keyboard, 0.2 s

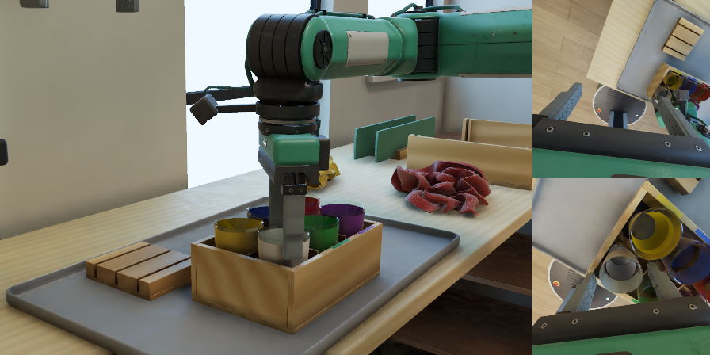R 24 229 674, 0 100 1, -16 -1 99, 75. L -151 -24 542, 0 100 0, 38 0 92, 110. Base. Camera 331, 0 23 97, 100 -1 0

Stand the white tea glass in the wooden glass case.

R> r24 w1
